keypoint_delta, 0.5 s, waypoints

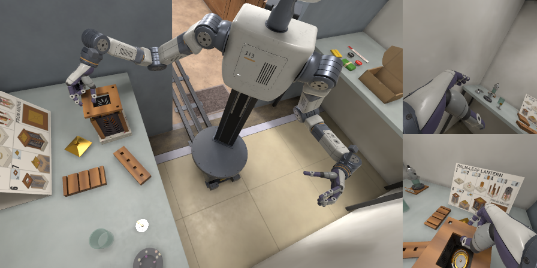R -367 640 504, 21 86 -46, -91 0 -42, 18, tips 18 24 124, 15 68 125, 6 45 63, -10 43 56, -22 42 51. L 505 678 221, -98 19 -6, 2 40 92, 96, tips 15 12 123, 21 -106 124, 4 -106 125, -13 -107 122, -28 -104 102. Base. Camera 855, 10 85 52, 99 -12 0

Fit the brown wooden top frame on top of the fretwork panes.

R500511500486500494513500507t501525493i504476492m500500500r500500500l500500500 L500500500 B500500500
